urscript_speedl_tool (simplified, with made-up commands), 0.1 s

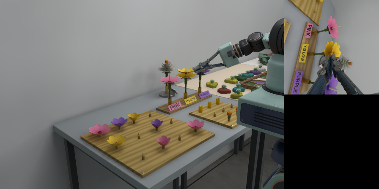R 257 310 1271, -86 45 22, -45 -89 5, 2. Base. Camera 475, -1 32 95, 100 4 0

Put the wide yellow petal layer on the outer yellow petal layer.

speedl(in_tool([0.000, 0.000, 0.000, 0.00, 0.00, 0.00]), a=5)
rq_move(224)
set_base([0.000, 0.000, 0.00])
